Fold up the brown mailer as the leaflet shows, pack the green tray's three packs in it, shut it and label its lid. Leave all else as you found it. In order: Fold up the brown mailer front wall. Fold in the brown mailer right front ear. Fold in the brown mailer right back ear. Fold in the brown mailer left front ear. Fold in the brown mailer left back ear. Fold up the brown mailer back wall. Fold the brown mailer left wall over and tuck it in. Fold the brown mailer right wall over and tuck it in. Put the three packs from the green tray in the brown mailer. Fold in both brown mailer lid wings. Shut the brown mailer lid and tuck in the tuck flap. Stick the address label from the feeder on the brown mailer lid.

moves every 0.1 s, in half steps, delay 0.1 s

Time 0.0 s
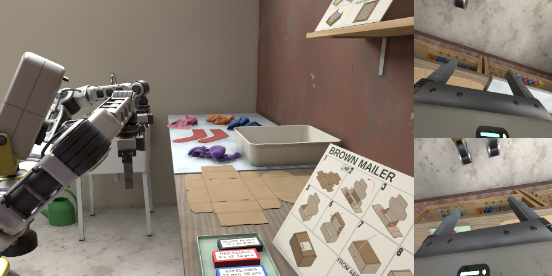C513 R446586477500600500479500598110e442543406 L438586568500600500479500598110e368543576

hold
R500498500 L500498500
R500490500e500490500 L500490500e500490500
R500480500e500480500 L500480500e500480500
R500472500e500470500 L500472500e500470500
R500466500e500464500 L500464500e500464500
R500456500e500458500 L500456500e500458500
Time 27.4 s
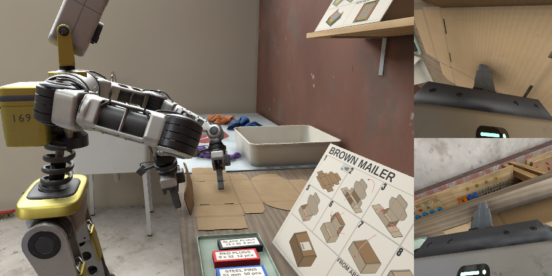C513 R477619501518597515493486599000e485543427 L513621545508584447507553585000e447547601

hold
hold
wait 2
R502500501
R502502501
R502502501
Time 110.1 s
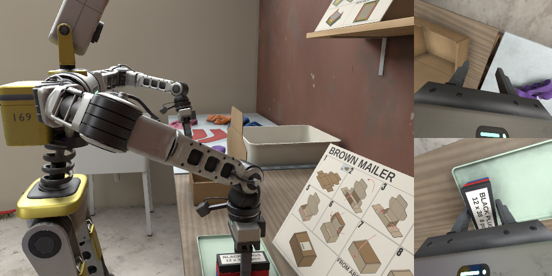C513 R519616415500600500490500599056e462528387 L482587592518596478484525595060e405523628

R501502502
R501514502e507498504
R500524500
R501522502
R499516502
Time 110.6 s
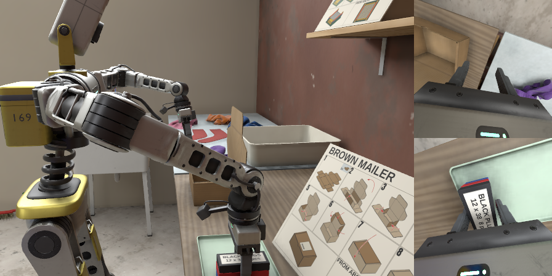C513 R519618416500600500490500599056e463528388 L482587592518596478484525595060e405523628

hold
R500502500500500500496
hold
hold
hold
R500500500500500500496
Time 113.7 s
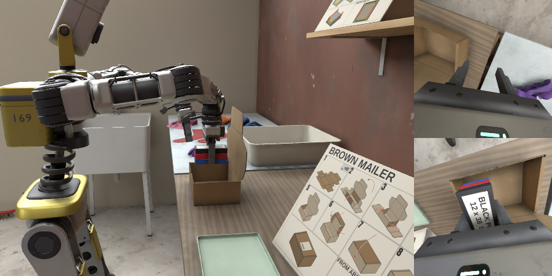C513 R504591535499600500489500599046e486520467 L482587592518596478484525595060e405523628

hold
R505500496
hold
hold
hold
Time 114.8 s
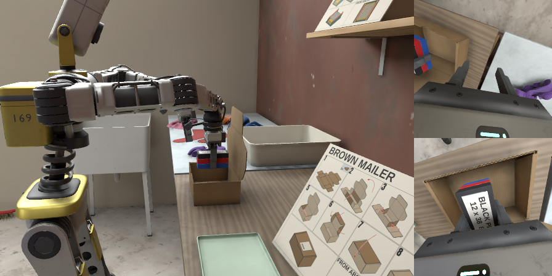C513 R505597542500600499488500599046e483525475 L482587592518596478484525595060e405523628

R500576500
R500594500
R500588500e488550514
R499568498e489538512
R500542500e491524511
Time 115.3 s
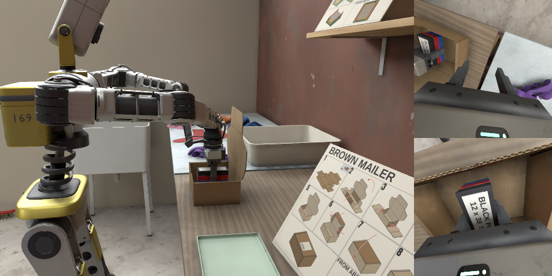C513 R505613542499600499488501599046e481537478 L482587592518596478484525595060e405523628

R500520500
R500506500502502499514
hold
R500500500500500500500
hold
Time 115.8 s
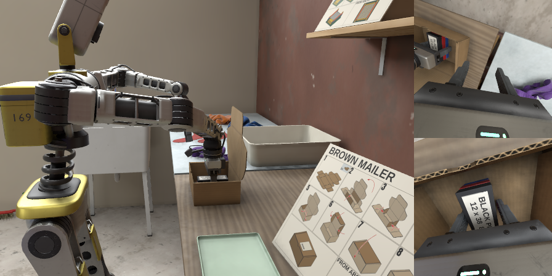C513 R505621542500600500489500599060e480540479 L482587592518596478484525595060e405523628

R500494500 L502492501499504498497
R500468500 L518456505500524494500
R500440500 L534418509502546485500
R502424499 L544412508502560480497e525474493
R500424500 L548428507502564480494
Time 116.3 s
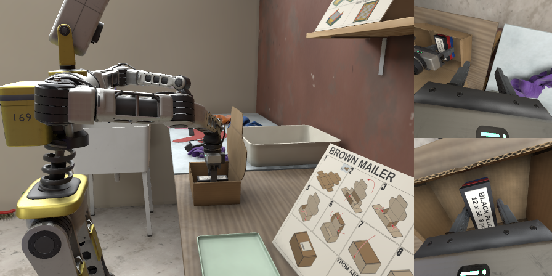C513 R505614542500600500489500599060e482536477 L486578593519595475502525597057e406522627

R500424500e508452491 L552444501502564480500
R499422498500496500497e505446488 L554456498502564479497
R499404484505478494500 L555466496502566479500
R498390467509456489500 L554474492502566479497
R503390453514442485500 L555482488504564478500
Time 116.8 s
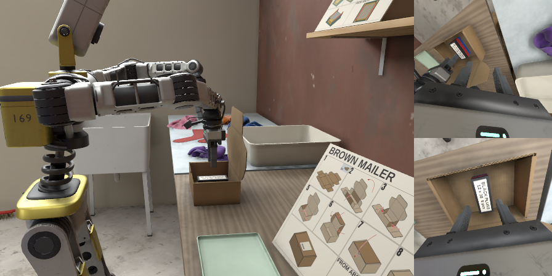C513 R505592540502600502482499598057e484522472 L500563594519592465560518578048e418517623

R509402447514436485496 L557488487504564478500e566500468
R520414440514436485500 L556498485502564479500e564500462
R529426435514436485496 L555512481502564479500e566508457
R537438428514436485500 L553532476502562479500e567520453
R545448426514434485496 L548542471502558480500e560524451
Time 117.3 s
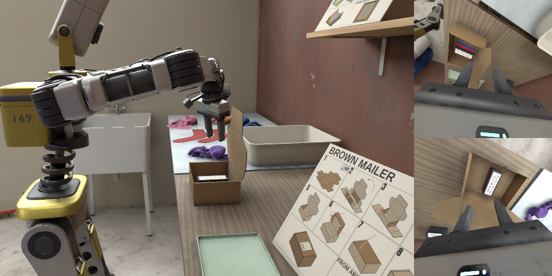C513 R509566526510598519431493572049e487509445 L515562590512589456596501529045e436518614

R550462429514434485500 L530532481500536487500
R551476433514436485500e489522428 L510512493500512494500
R551496441514436483500e492530444
R553516453514434483500e495538462
R553548467512436484500
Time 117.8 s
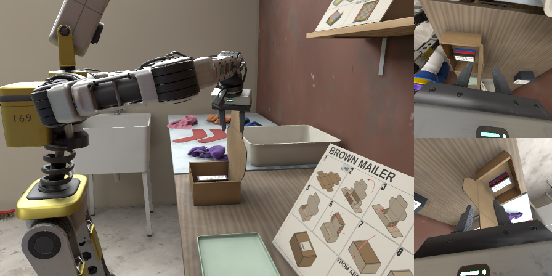C513 R520557508507593536403498525045e485514423 L522568586508588454600491502045e445522607

R549564481512442486500
R529546491508464491500
hold
hold
hold
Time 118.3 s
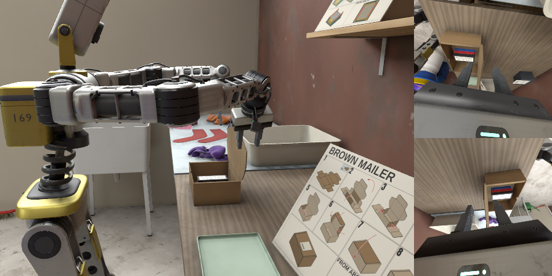C513 R531568502498588547402508480045e485524421 L522568586509588454600491502045e445522607

hold
hold
R500500500
L500498500
hold
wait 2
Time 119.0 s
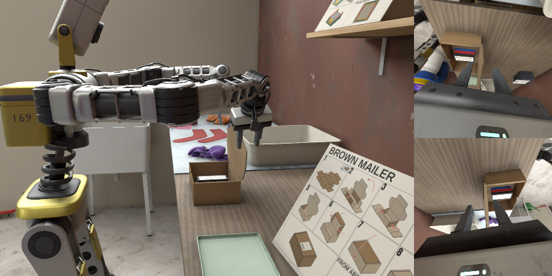C513 R531568502498588547402508480045e485524421 L522568586509588454600491502045e445521607

R496526516500504500500 L498526488500498500500
R492550530500508500485 L498550478500496500485
R492552530500506500500 L499552477
R498536520500504500467 L503536482500500500478
R498520509 L502520487
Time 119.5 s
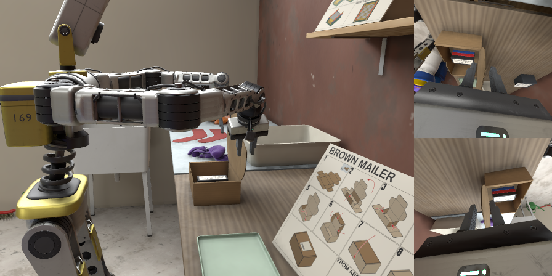C513 R530576507500588547402508484016e486527423 L521576582510588454600491504017e444525608

R501508504500500500488 L501508496500500500488
L500502500
R498502501502502499500 L500500500500498500500
R494502500502512499500 L496500499498486501500
R485502500502528501500 L487500498498470499500
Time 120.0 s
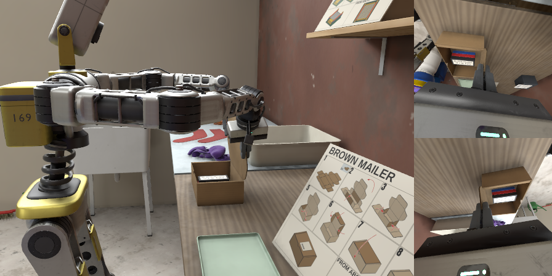C513 R530578508501588547401509487002e486529424 L521578581510588454599492506002e444526608

R478502502504548501500e488482468 L477500494496450499500e439488548
R470502503506564500500 L470500490494434500500
R466502506506572500500 L469500486494428500500e432480543
R468502512507572502500e499490498 L471502481494428500500e446474529
R471504515505570503500e507522515 L475502480494428500500e476482511
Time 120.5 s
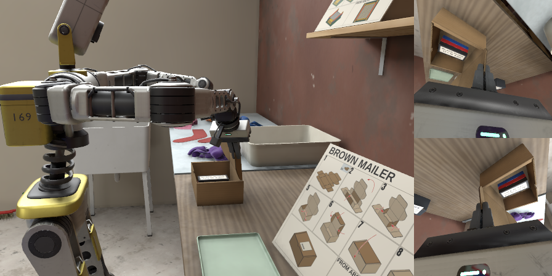C513 R523578508526586544408508538002e484524417 L515578579534586463582492556002e429524619

R474504516505568503500e511546530 L477504478492430500500e474480510
R480502518505566503500e515534543 L482502476494432500500e490484503
R484502522505566503500 L486500475494434500500e505486496
R486502523504568501500 L492502473494432500500e520508492
R489502526504574501500 L495500470494426500500e539530484
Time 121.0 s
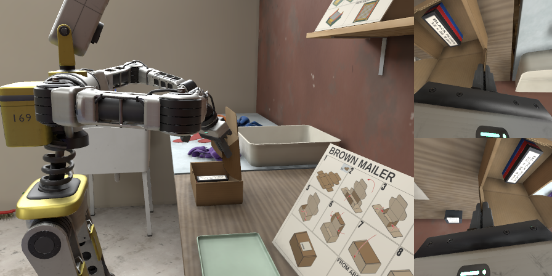C513 R517579513548584525449504586002e487530425 L510579573552584487531496595002e423519622

R492502528507574502500 L497502470492424500500
R494502523504558501500 L501500477494440500500
R498500513502534501514 L502500485498464501514
R498498499500500500500 L499496498500498500500
R494490487498470499529 L493490511502528501529
